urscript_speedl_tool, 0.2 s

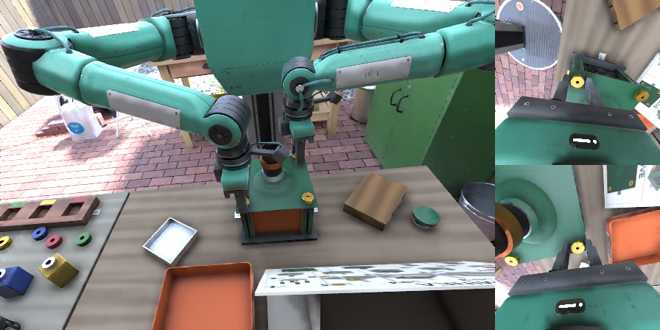R -60 423 364, 0 100 0, -5 0 -100, 32. L 83 423 509, 0 100 0, 9 0 -100, 33. Base. Camera 1392, -8 65 75, 99 12 0

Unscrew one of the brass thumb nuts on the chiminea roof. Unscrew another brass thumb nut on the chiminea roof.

speedl(in_tool([0.000, 0.000, 0.000, 0.00, 0.00, -0.07]), a=5) # right
rq_move(255) # right
speedl(in_tool([-0.001, 0.001, -0.003, 0.00, 0.00, -0.04]), a=5) # left
rq_move(255) # left
set_base([0.000, 0.000, 0.00])
